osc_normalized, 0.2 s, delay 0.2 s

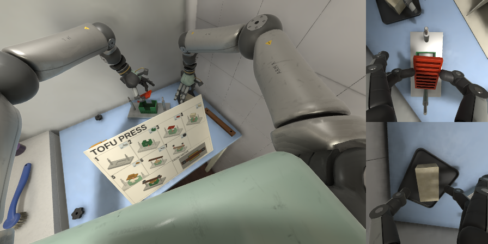R 673 -247 72, 0 0 -100, -52 86 0, 67, tips 0 -43 145, 23 99 133, 0 41 147, -23 99 133. L 656 6 147, -12 -35 -93, -92 38 -3, 42, tips 0 31 129, 23 -79 145, 0 -29 131, -23 -78 145. Base. Camera 125 -25 608, 54 -18 -83, -32 -95 0

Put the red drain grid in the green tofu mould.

[0.000, 0.000, 0.000, 0.000, 0.000, 0.000, -0.06, 0.000, 0.000, 0.000, 0.000, 0.000, 0.000, 0.000, 0.000, 0.000, 0.000, 0.000, 0.000, -0.001, 0.002, -0.015, 0.001, 0.007, 0.011, 0.57, 0.000, 0.000, 0.000, 0.000, 0.000, 0.000, 0.000, 0.000, 0.000, 0.000, 0.000, 0.000, 0.000, 0.000, 0.000]
